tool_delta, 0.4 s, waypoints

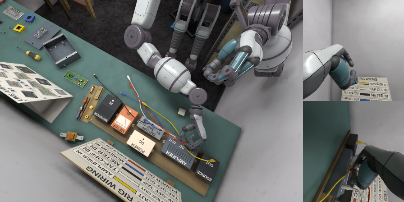R 184 766 34, -63 47 -61, 68 -3 -73, 0, tips 24 45 133, 27 70 136, 9 56 79. L 154 340 178, -71 52 -47, 3 70 72, 5, tips 24 -40 133, 27 -77 135, 8 -54 93. Base. Camera 1650, 2 94 33, 100 -3 0

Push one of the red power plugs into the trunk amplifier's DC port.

R502505489508524489500t503511495i502488493m500499501 L500500500500500500501t500501500i499500500m501500500 B500500500
